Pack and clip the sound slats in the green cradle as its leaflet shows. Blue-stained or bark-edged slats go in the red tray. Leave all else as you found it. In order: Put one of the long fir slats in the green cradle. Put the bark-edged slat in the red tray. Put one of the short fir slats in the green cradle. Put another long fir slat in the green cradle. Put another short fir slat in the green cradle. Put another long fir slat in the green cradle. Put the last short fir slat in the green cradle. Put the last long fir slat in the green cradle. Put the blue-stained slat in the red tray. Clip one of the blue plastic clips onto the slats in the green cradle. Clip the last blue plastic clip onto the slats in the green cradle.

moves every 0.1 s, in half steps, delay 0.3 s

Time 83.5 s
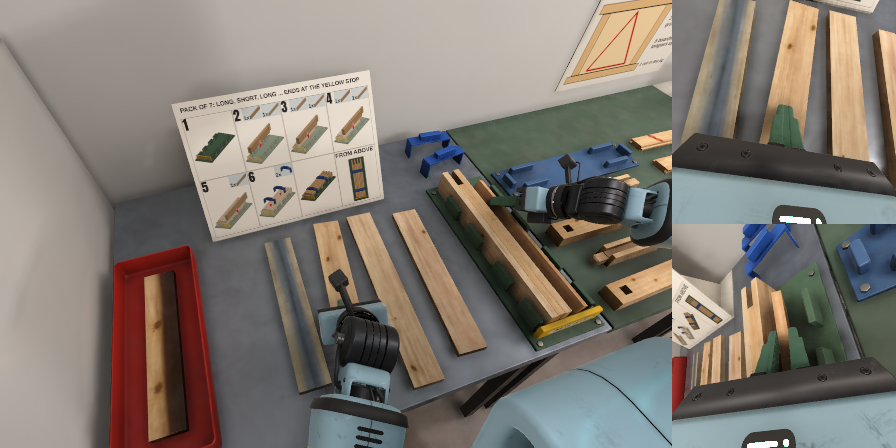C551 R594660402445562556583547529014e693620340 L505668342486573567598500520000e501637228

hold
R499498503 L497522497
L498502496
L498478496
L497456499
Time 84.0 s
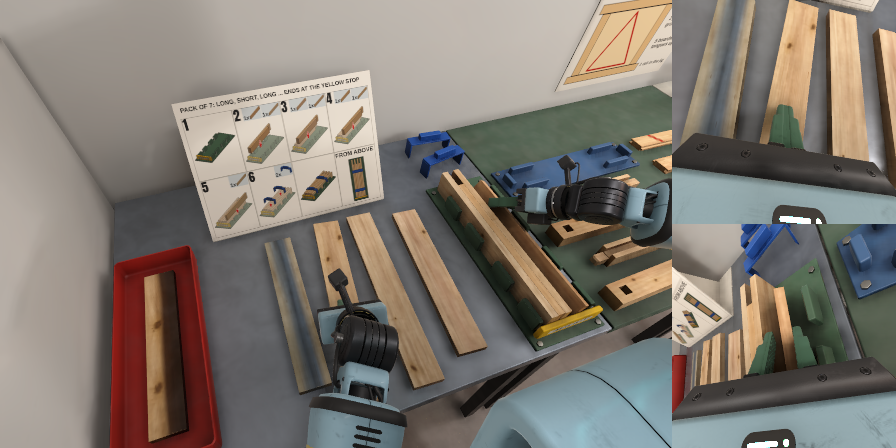C551 R594661402445563555583547529025e694620341 L505668342486573567598500520000e501637228

R500496500499500503500 L498446501
R499494498496500510500 L502466499
R497490499493500518500
R492490497493500518500
R490492496494500516500
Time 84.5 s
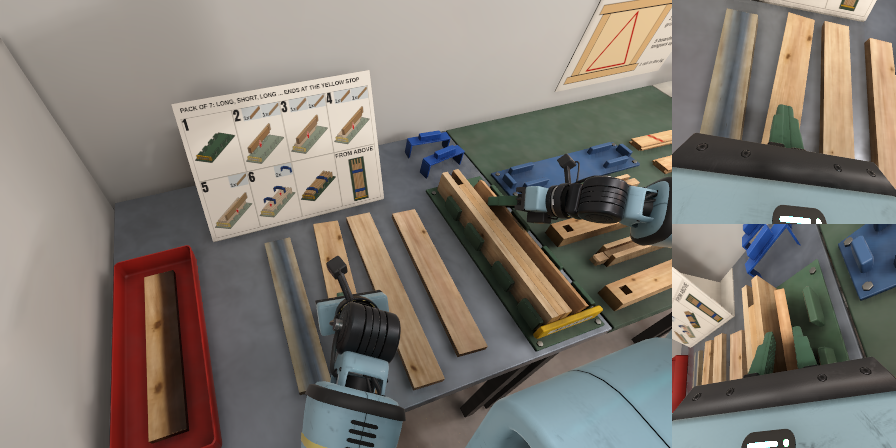C551 R593660402443562554582550529025e694619341 L505659341486575565598500521000e498637231

R487494495495500513500
R487492495498500510500
R492480497501500502500
R497470497502500495503
R493468494505500485500
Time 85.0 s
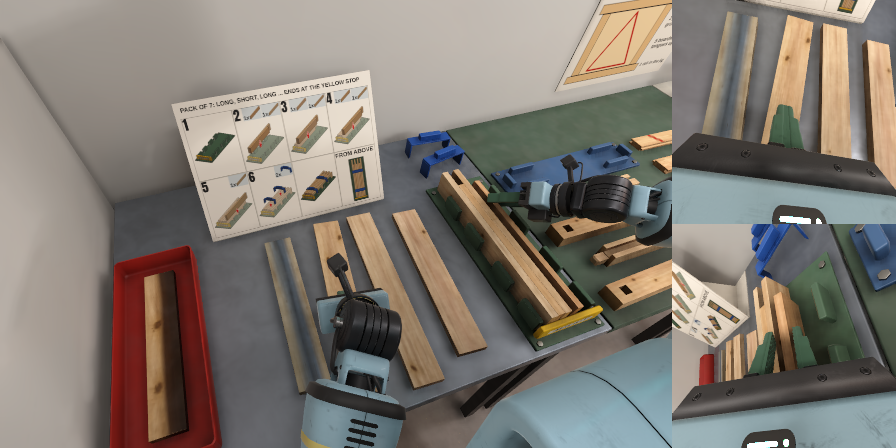C551 R590657401435556551574562526025e695620340 L505659341486575565598500521000e498636231

R484474487508500477500
R475474482510498472500
R473478481511500469506
R470478480510500468500
R469476478510500468503
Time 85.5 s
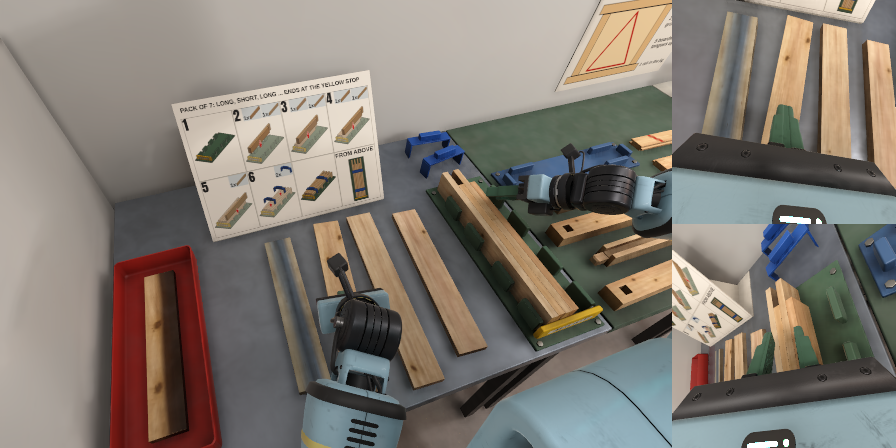C551 R587650398444562554582549529028e691618344 L505659341486575565598500521000e498636231

R469474478510500468500
R471476477511500469503
R474478480510500472500
R478480483507500475500
R487488490503500486500
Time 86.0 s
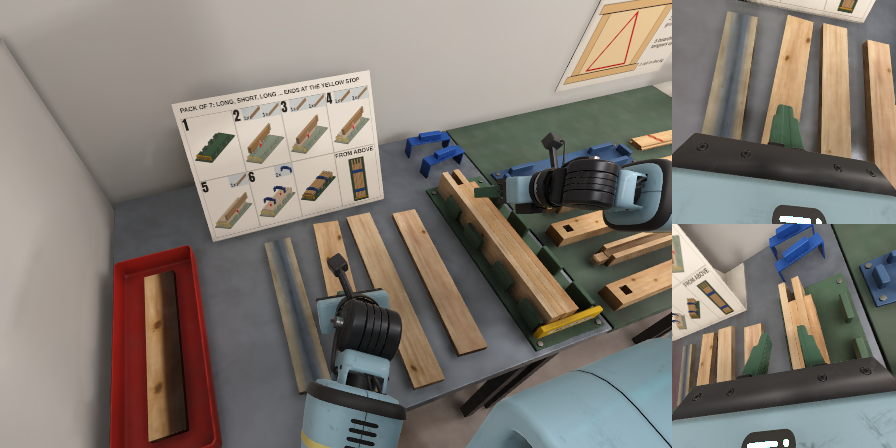C551 R579643393463570561592520533040e675617352 L505659341486575565598500521000e498636231

hold
R500502500499500498500
hold
hold
hold
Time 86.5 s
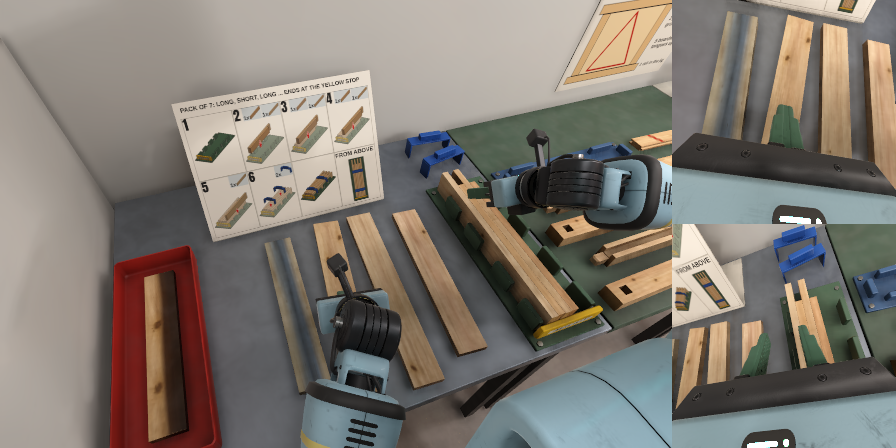C551 R576640390472572563594507534040e667616354 L505659341486575565598500521000e498636231

hold
hold
R500502500
hold
R500502500
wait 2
R483490501498500512500 L500500500500500500540
R465480499494500522500 L500500500500500500540
R452474500490500528500 L500500500500500500540
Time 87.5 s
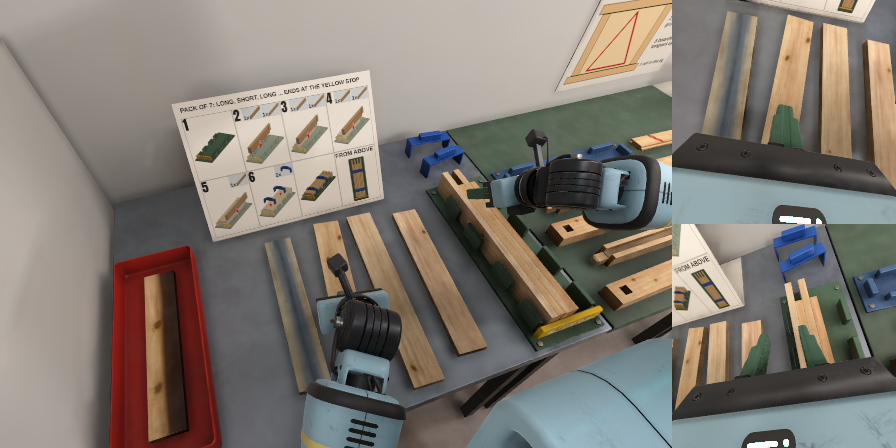C551 R576641390472572563594507534040e667616354 L505659341486575565598500521000e498636231

R448470500490502532500 L500500500500500500540
R446468501491502534500 L500500500500500500535
R446470501490500532500 L500506500
R446468501490500532500 L503528501
R448468500490500532500 L507552501
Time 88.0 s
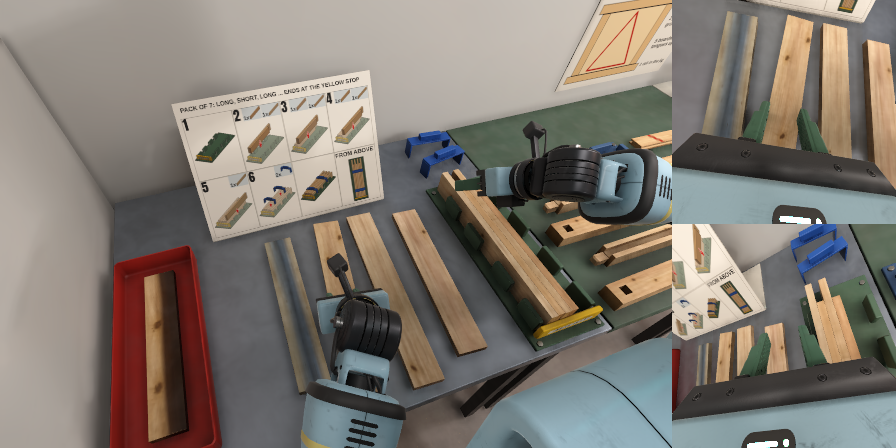C551 R565635391456568559590531531040e663618353 L505659341486575565598500521054e498636231

R452470500491500530500e477518486 L506558500
R460474502492502527500e479516487 L502548499
R476486499e488508492 L500526500
R491494499500500506500 L500508500
hold
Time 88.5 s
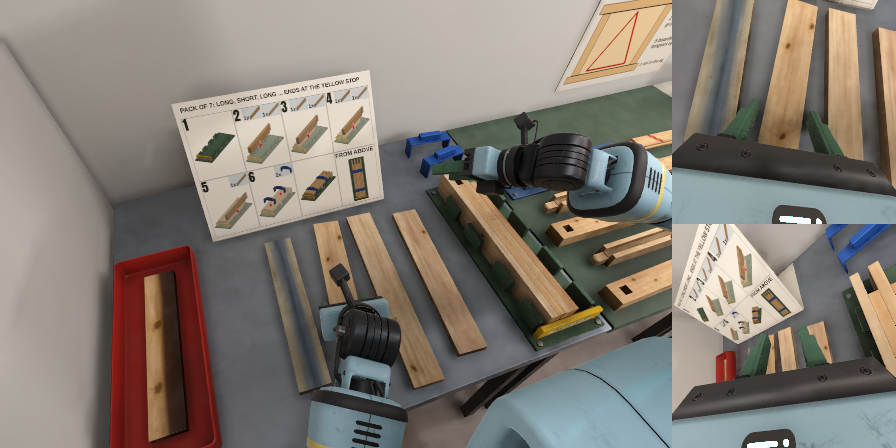C551 R552626391438558553577558527040e657621351 L506669341486575565598501521067e502638229

R503502501500500500500 L500502500500500500460
L500500500500500500460
L500500500500500500460
hold
hold
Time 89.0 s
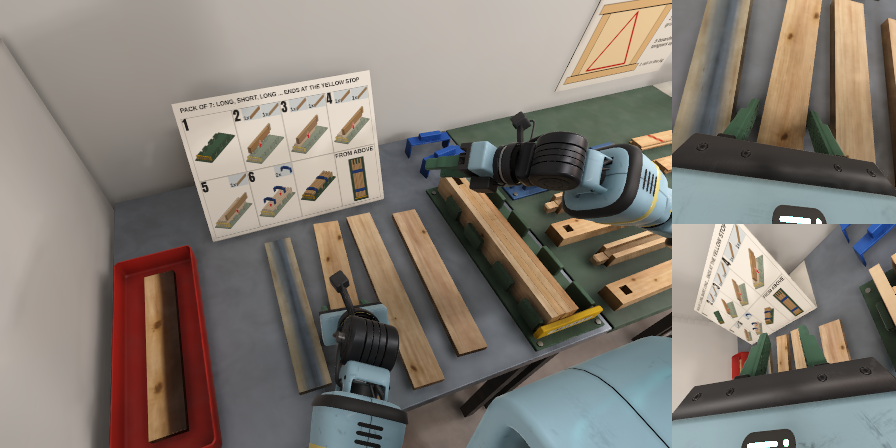C551 R550625391436556553574562526040e656621350 L506672342486575565598501520067e502638229

hold
L500500500500500500460
L500500500500500500490
L500500500500500500490
L500500500500500500490
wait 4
L500496500
L500476500
L500454500
L501444502
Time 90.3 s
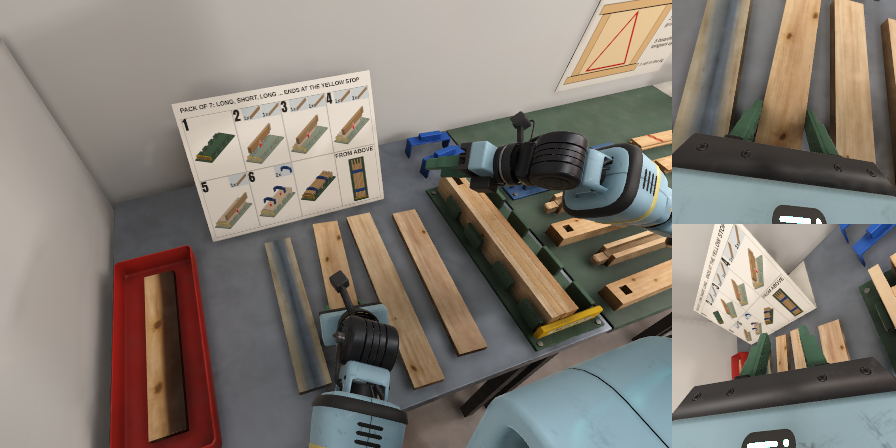C551 R550625391436556553574562526040e656621350 L506672342486575565598500520057e502638229

L501446502
R500500500 L498466501
hold
hold
hold
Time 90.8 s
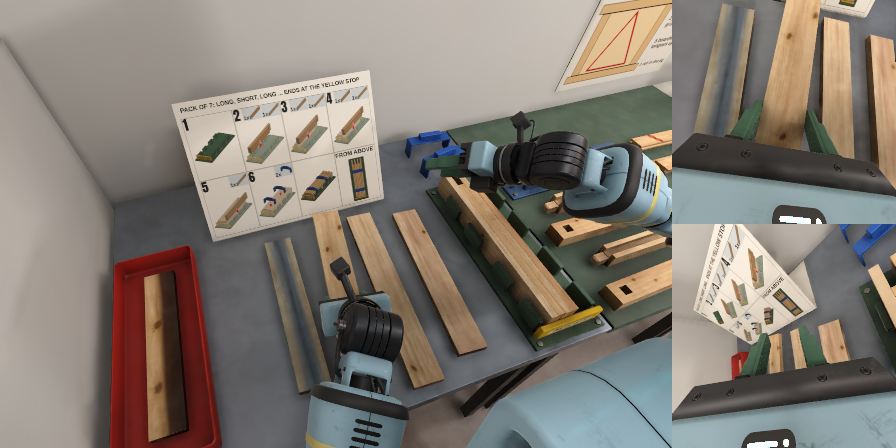C551 R550625391436555553574562526040e656621350 L506660342486575565598500521057e499637231

hold
hold
R500498500
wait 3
L519482509504498488500
L537466521505496476500
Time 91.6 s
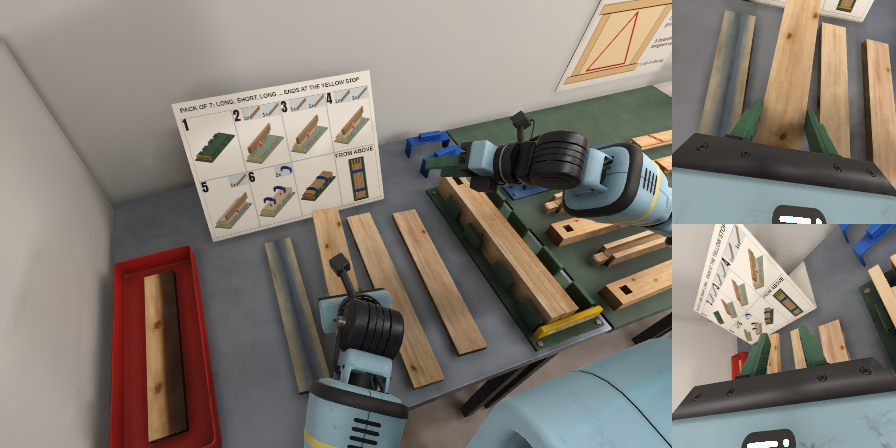C551 R550625391436556553574562526040e656621350 L506660342486575565598500521057e499637231

R500500500 L550458531507496469500
L553458534509494466500
L555458533509494464500
L557462532509496464500
L558468534511496465500
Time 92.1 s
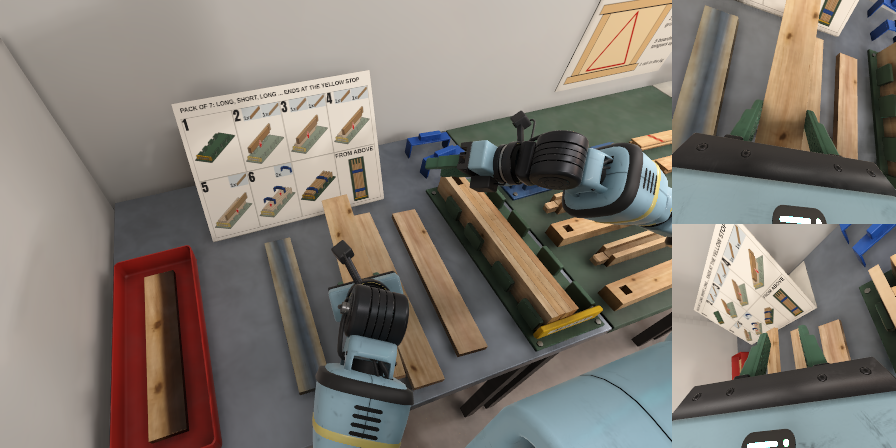C551 R550625391436556553574562526040e656621350 L516652347500573568595479523057e503640238

L556472535511494465500
L555474533511494463500
L555478533511494465500
L557484532513494464500
L557488532513494464500
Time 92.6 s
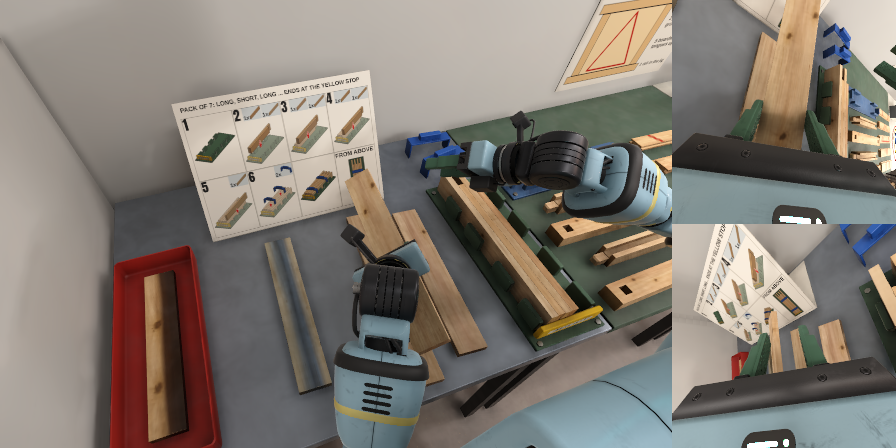C551 R550625391436556553574562526040e656621350 L531643356520563575581446524057e514645246

L552492530510496468500
L541494524509496475500
L523498514506498484500
hold
hold
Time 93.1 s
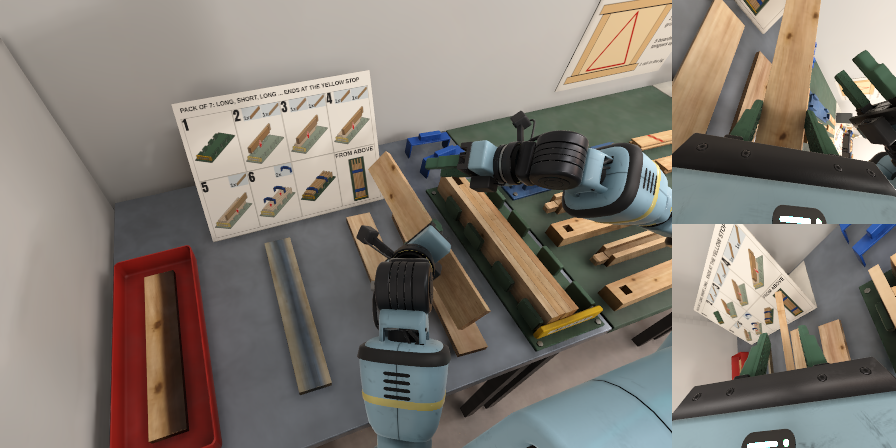C551 R550625391436556553574562526040e656621350 L545640365533548581560423521057e527648249

hold
R487518499500500500496
R473536498499498498492
R468546496
R469540493 L500498500
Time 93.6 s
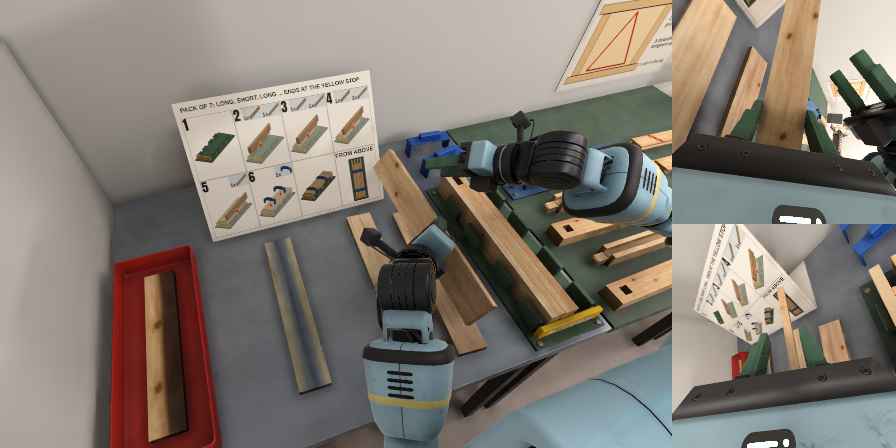C551 R549626391436555553574562526036e655621350 L546640365534546582558421520057e528648249

R474536494
R480528493
R490516496
R497506497500500500497
hold
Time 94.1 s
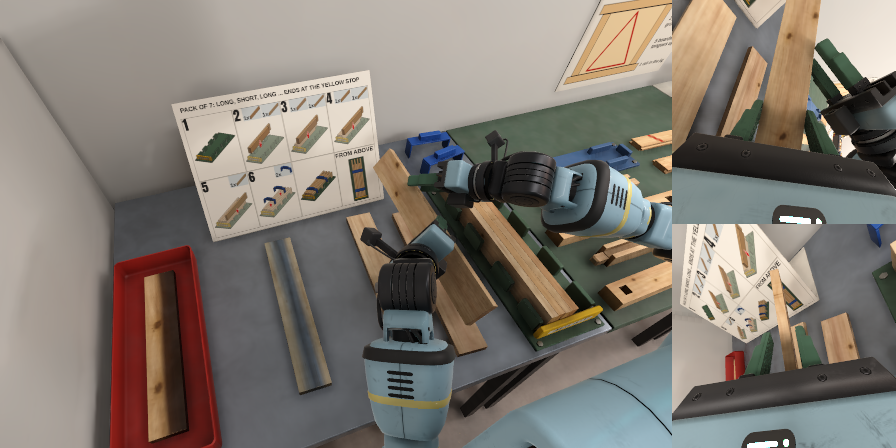C551 R541636390436556552575561526032e650624347 L546640365534546582558421520057e528648249

R500500500500500500470
hold
hold
hold
hold
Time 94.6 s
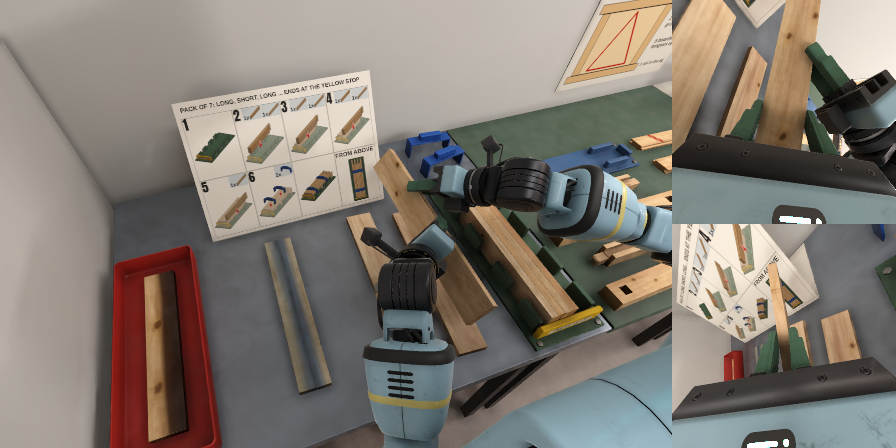C551 R541637390436556552575561526015e649624347 L546640365534546582558421520057e528648249

hold
hold
hold
L500500500500500500527
hold
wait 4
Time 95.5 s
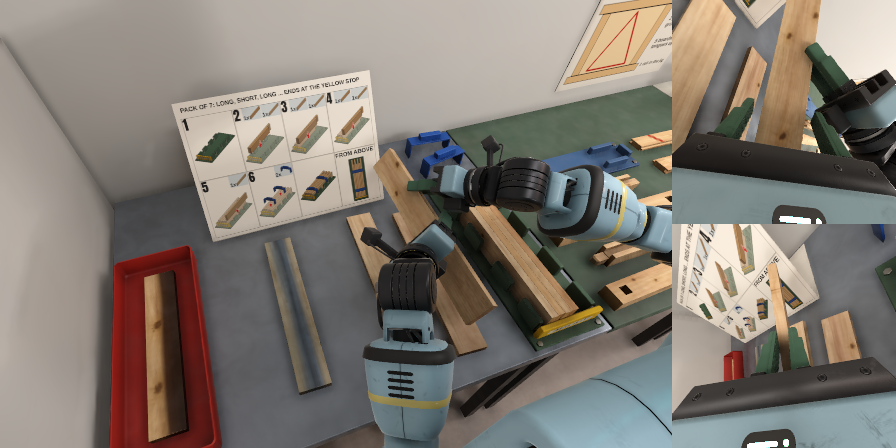C551 R541637390436556552575561526014e649624347 L546640365534546582558421520084e528648249

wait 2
R504500500 L497498499
R525510507 L484488492497500503500
R547520515501500497500 L472482486496500510500
R574516521500500496500 L486496486493502520500
R591506525501500493500 L507516491492504527500
R601500529501500493500 L518528492489504531500
R601500529501500493500e586482503 L521532493488504533500
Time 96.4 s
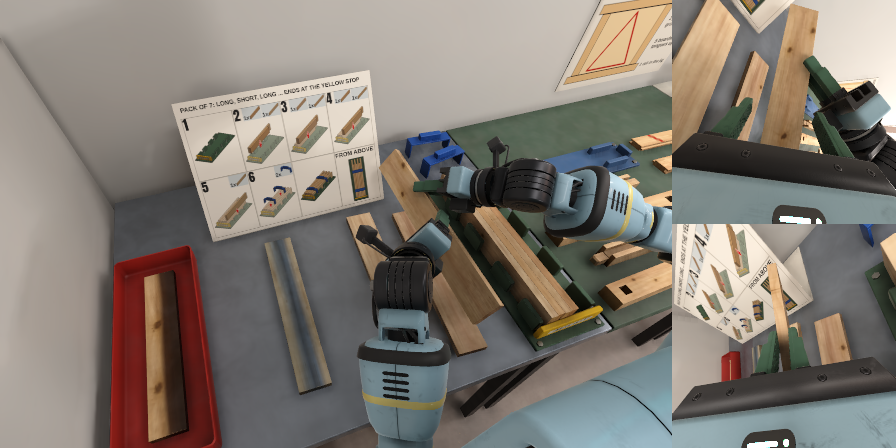C551 R548640392436557553576560527014e658625347 L542638363531549581562425522084e524647250

R599498528501500491500e584480499 L521532493488504533500
R599498528502500490500 L519534494488502533500
R599498528503500492500 L519532494490502532500
R599500528501500493500 L521530493489504531500
R597502529501500493500 L520530491487504531500
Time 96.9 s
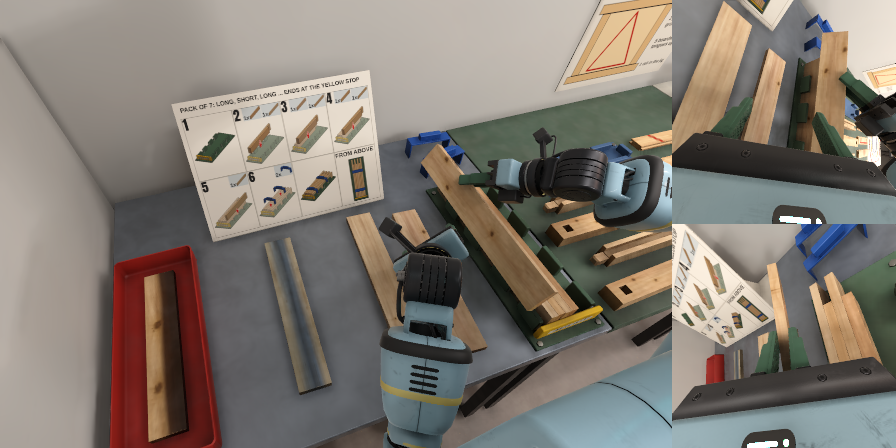C551 R574640399441560553580554528014e682619348 L547646361517564574582449526084e526648253

R592504529501500493500 L518530492488504533497
R582512524 L519530494488504533500
R565518520 L519528494489504531500
R536514513 L517528493490502528500
R510504504 L513522495491502525500
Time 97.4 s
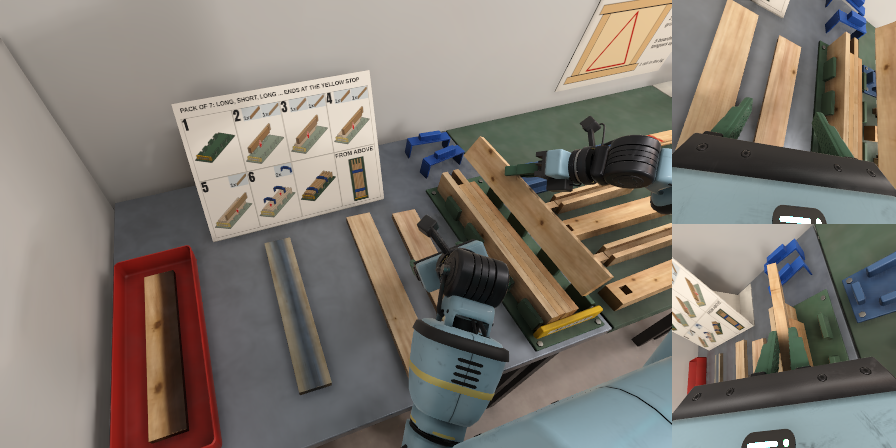C551 R600640406444562555583548529014e702609344 L552654360498574567594478527081e529648257

L507512497495502515500
hold
hold
R502500499
R499504498 L499504503
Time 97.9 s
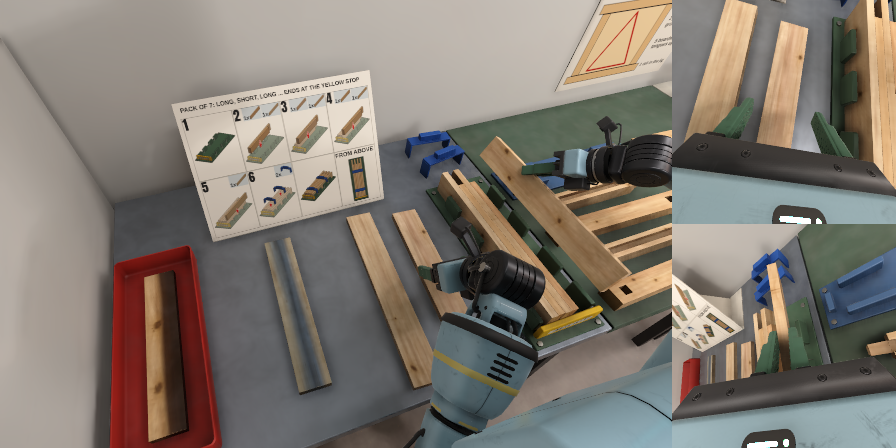C551 R607643409444562555583548529014e705607343 L555659358483577562597500526081e532648260

R487524495 L494518511500498500500
R475548491 L489532520500498500497
R467562488 L489538520502498499500
R469560487 L491538515
R473552487 L496536506
R478540488 L500530500500500500460
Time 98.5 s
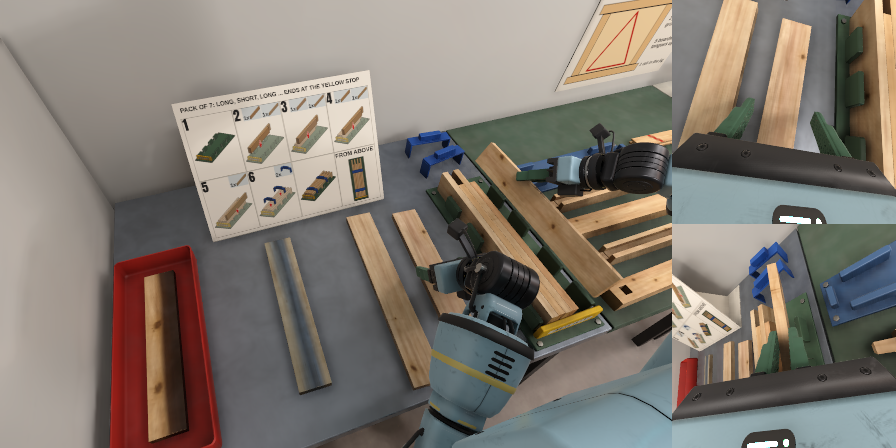C551 R603650407445563555583548529014e701613342 L554663361483577562596500527078e531647260

R485526489 L502518499500500500460
R489510489500502500500 L500508500500500500460
R495502489 L500504500500500500490
R499504487 L500504500500500500490
R501504491498500501500 L500504500500500500490
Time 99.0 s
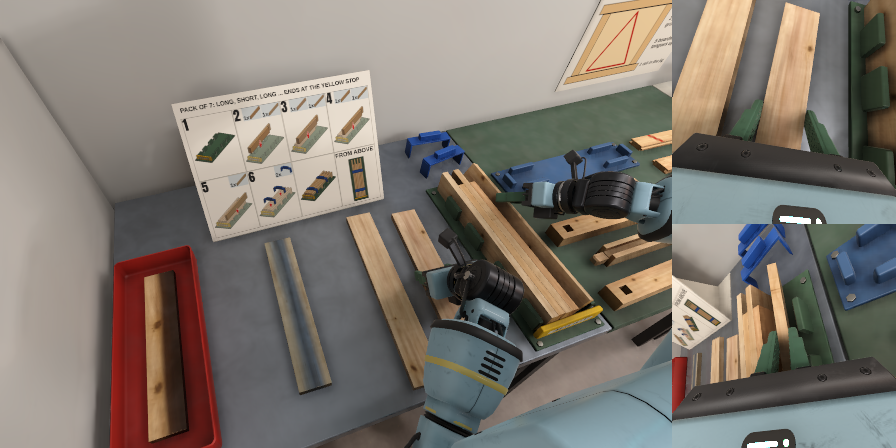C551 R597660404445562555583548529014e696619340 L553670363483576562596500527057e531648259

R500504496498498501514
R499504498497498499511
hold
hold
L498498501
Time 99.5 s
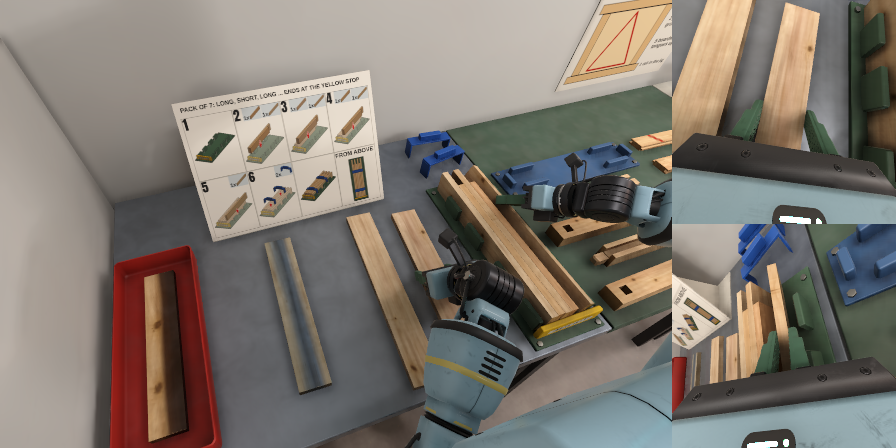C551 R597661403445563555583548529026e696619339 L553670363483576562596500527057e531648259

L496474500e492496508
L491444499e489496515
L480432493
R502502499499500503500 L469444489
R497492499496500510500 L475464493
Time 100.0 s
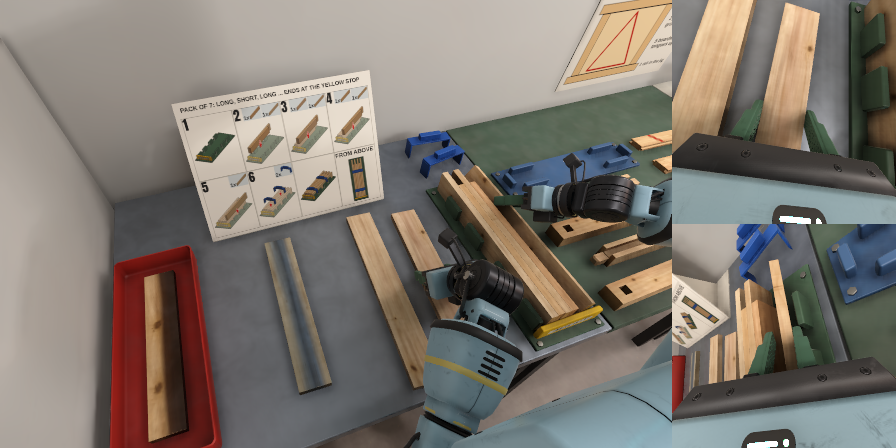C551 R597661403445563555583547529025e696619340 L553667363483576562596500527057e530647261

R495488498493500518500 L490486498
R493488499493500520500
R492490497495500515500
R487490495496500512500
R486490493496500510500e497508493
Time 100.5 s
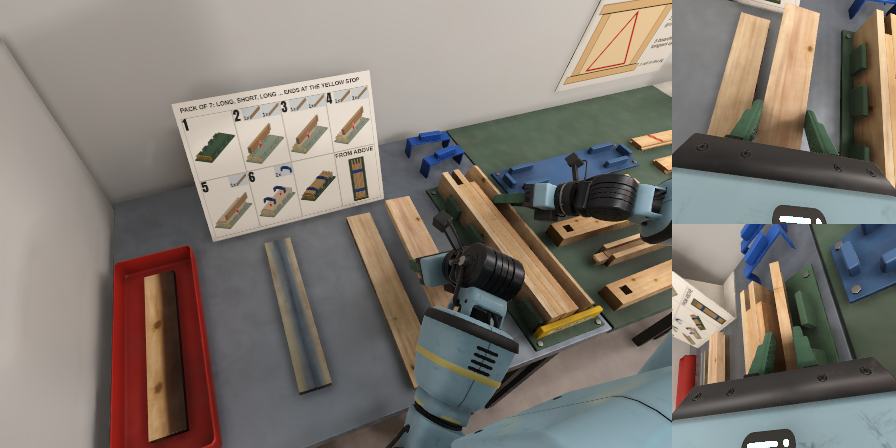C551 R596659403439560552578556527025e698618339 L548657361483576562596499527057e528647261

R492482497499500503500
R497470499503500492503
R491466495506500484500
R479472485508500477504
R468476481508500473500
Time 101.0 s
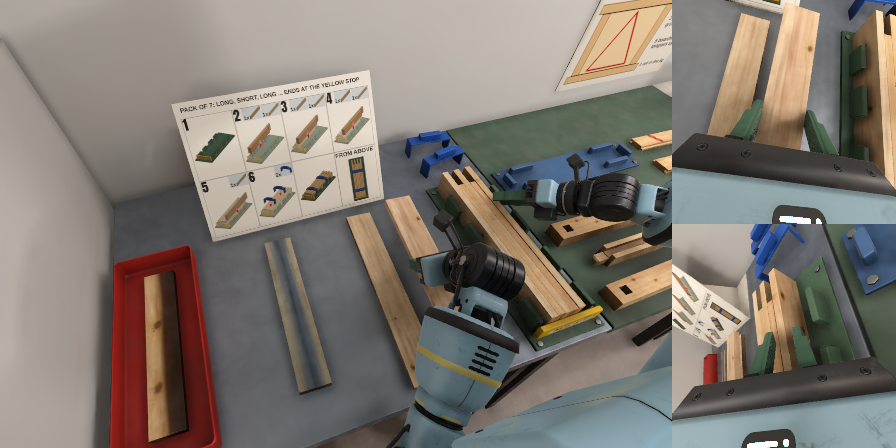C551 R594655402435556551574562526025e698619339 L548657361483576562596499527057e528647261

R465476478509500470504
R464476476511500469500
R463474474513500469503
R463474474512500467500
R464474476510500468503
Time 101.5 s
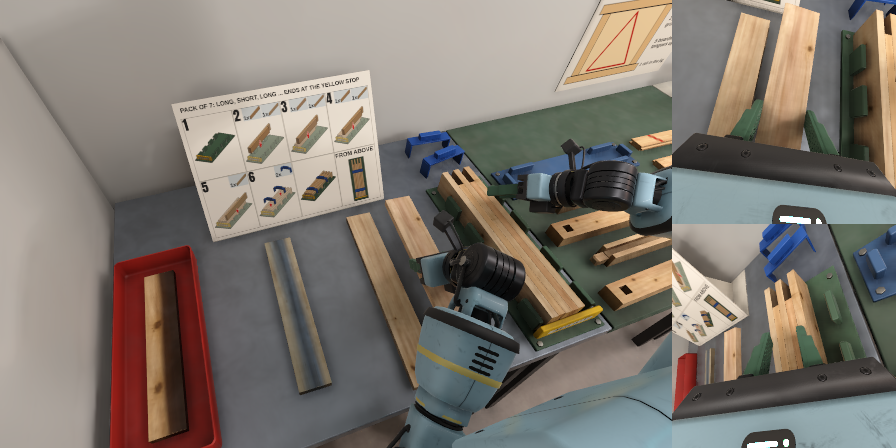C551 R587648397449566556586541530034e687619345 L548657361483576562596500527057e528647261

R467476479510500472500
R473480481510500476500
R485488489505500485500
R494496496
hold
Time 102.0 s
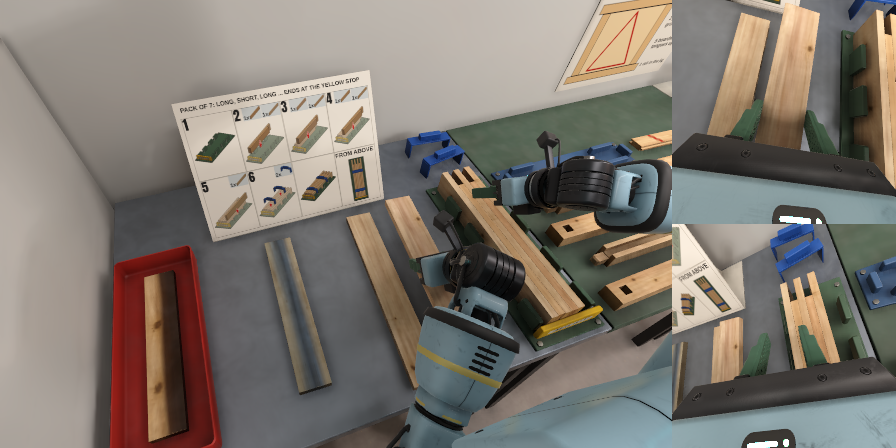C551 R578641391468571563594512533040e669618352 L548657361483576562596500527057e528647261

hold
R481492501496500510500 L499486503504500490500
R463480500492502523500 L497470503506498478500
R451472501491502530500 L496462506509498470500
R449472502490500532500 L498462505509498466500
